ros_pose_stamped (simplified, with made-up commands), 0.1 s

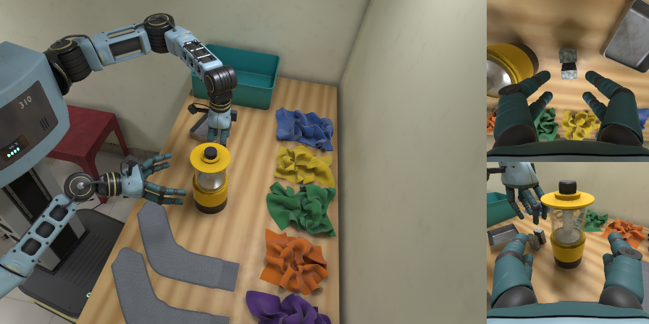R 470 95 157, 68 69 -26, 71 -70 0, 112, tips 19 -66 131, 19 66 131, -19 66 131, -19 -66 131. L 511 302 130, 1 0 -100, -26 96 0, 49, tips 19 33 131, 19 -33 131, -19 -33 131, -19 32 131. Base. Camera 796 -346 847, -19 63 -75, 92 38 8
right_pose: {position: {x: 0.4700, y: 0.0945, z: 0.1570}, orientation: {x: -0.731, y: -0.307, z: -0.563, w: 0.233}}
right_gripper: {position: 0.1117}
right_thumb: {thumb_x: 0.0186, thumb_y: -0.0663, thumb_z: 0.1310}
right_index: {index_x: 0.0186, index_y: 0.0659, index_z: 0.1311}
right_middle: {middle_x: -0.0186, middle_y: 0.0659, middle_z: 0.1312}
right_ring: {ring_x: -0.0186, ring_y: -0.0660, ring_z: 0.1313}
left_pose: {position: {x: 0.5112, y: 0.3023, z: 0.1300}, orientation: {x: -0.133, y: 0.991, z: 0.000, w: 0.003}}
left_gripper: {position: 0.0492}
left_thumb: {thumb_x: 0.0187, thumb_y: 0.0326, thumb_z: 0.1312}
left_index: {index_x: 0.0186, index_y: -0.0328, index_z: 0.1311}
left_middle: {middle_x: -0.0186, middle_y: -0.0326, middle_z: 0.1311}
left_ring: {ring_x: -0.0186, ring_y: 0.0323, ring_z: 0.1311}
base: {forward: 0.0000, left: 0.0000, turn_left: 0.000}

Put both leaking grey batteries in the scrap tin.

right_pose: {position: {x: 0.4680, y: 0.0924, z: 0.1643}, orientation: {x: -0.731, y: -0.308, z: -0.563, w: 0.234}}
right_thumb: {thumb_x: 0.0187, thumb_y: -0.0668, thumb_z: 0.1309}
right_index: {index_x: 0.0186, index_y: 0.0666, index_z: 0.1310}
right_middle: {middle_x: -0.0186, middle_y: 0.0654, middle_z: 0.1312}
right_ring: {ring_x: -0.0186, ring_y: -0.0664, ring_z: 0.1312}
left_pose: {position: {x: 0.4998, y: 0.3012, z: 0.0981}, orientation: {x: -0.171, y: 0.985, z: 0.000, w: 0.002}}
left_gripper: {position: 0.0491}
left_thumb: {thumb_x: 0.0190, thumb_y: 0.0335, thumb_z: 0.1311}
left_index: {index_x: 0.0186, index_y: -0.0327, index_z: 0.1312}
left_middle: {middle_x: -0.0186, middle_y: -0.0329, middle_z: 0.1310}
left_ring: {ring_x: -0.0186, ring_y: 0.0332, ring_z: 0.1307}
base: {forward: 0.0001, left: 0.0000, turn_left: 0.000}
